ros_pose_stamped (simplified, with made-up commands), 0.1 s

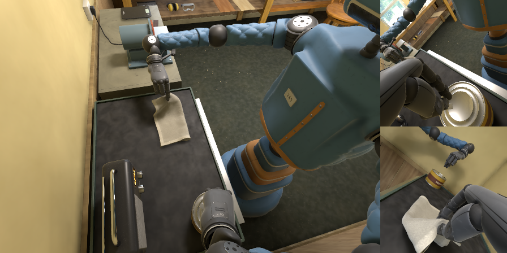R 593 -221 87, -1 42 -91, 0 91 42, 0, tips 14 40 123, 24 56 126, 6 45 64, -14 43 57. L 538 261 158, 0 1 -100, 34 94 1, 0, tips 13 -42 121, 24 -50 124, 6 -44 69, -13 -41 61. Camera 644 303 670, -17 -51 -84, -97 25 4
right_pose: {position: {x: 0.5928, y: -0.2212, z: 0.0865}, orientation: {x: 0.002, y: -0.976, z: -0.216, w: 0.002}}
right_gripper: {position: 0.0000}
right_thumb: {thumb_x: 0.0143, thumb_y: 0.0401, thumb_z: 0.1234}
right_index: {index_x: 0.0242, index_y: 0.0558, index_z: 0.1255}
right_middle: {middle_x: 0.0056, middle_y: 0.0447, middle_z: 0.0636}
right_ring: {ring_x: -0.0135, ring_y: 0.0426, ring_z: 0.0566}
left_pose: {position: {x: 0.5383, y: 0.2608, z: 0.1576}, orientation: {x: -0.174, y: -0.985, z: -0.003, w: 0.002}}
left_gripper: {position: 0.0000}
left_thumb: {thumb_x: 0.0132, thumb_y: -0.0415, thumb_z: 0.1214}
left_index: {index_x: 0.0237, index_y: -0.0496, index_z: 0.1242}
left_middle: {middle_x: 0.0056, middle_y: -0.0438, middle_z: 0.0689}
left_ring: {ring_x: -0.0133, ring_y: -0.0411, ring_z: 0.0614}

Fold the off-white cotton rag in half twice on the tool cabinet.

right_pose: {position: {x: 0.5919, y: -0.1957, z: 0.1003}, orientation: {x: 0.003, y: -0.990, z: -0.139, w: 0.000}}
right_gripper: {position: 0.0001}
right_thumb: {thumb_x: 0.0185, thumb_y: 0.0540, thumb_z: 0.1189}
right_index: {index_x: 0.0234, index_y: 0.0407, index_z: 0.1195}
right_ring: {ring_x: -0.0134, ring_y: 0.0426, ring_z: 0.0565}
left_pose: {position: {x: 0.5384, y: 0.2611, z: 0.1575}, orientation: {x: -0.174, y: -0.985, z: -0.002, w: 0.001}}
left_thumb: {thumb_x: 0.0143, thumb_y: -0.0426, thumb_z: 0.1208}
left_index: {index_x: 0.0236, index_y: -0.0496, index_z: 0.1243}
left_middle: {middle_x: 0.0056, middle_y: -0.0440, middle_z: 0.0696}
left_ring: {ring_x: -0.0133, ring_y: -0.0414, ring_z: 0.0618}
